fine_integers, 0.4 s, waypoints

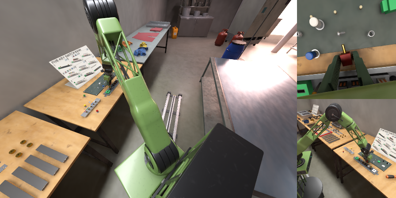R 899 -114 3, 21 15 -97, 58 -81 0, 32. Base. Camera -1 141 676, 50 -46 -74, -68 -74 0
89861,-11368,270,-28953,-9292,-3847,3176,0,0,0

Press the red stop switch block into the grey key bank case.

89862,-11398,234,-28893,-9376,-3814,1176,31,-61,-5
